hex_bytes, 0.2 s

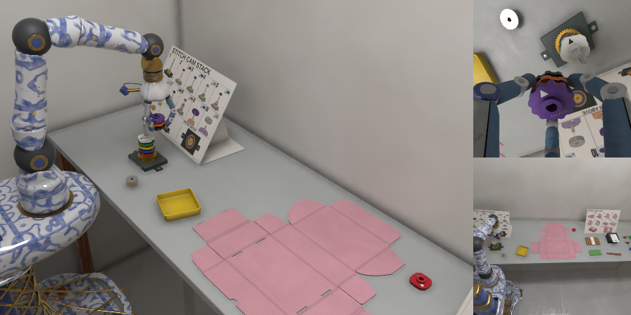R -240 772 1403, 0 100 0, 36 0 93, 48, tips 0 -32 147, 27 16 147, -27 16 146. Base. Camera 1719, 1 54 84, 100 -2 0

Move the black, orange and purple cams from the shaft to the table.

68F77F97A800800800C4F800800800800800800800800800800800800
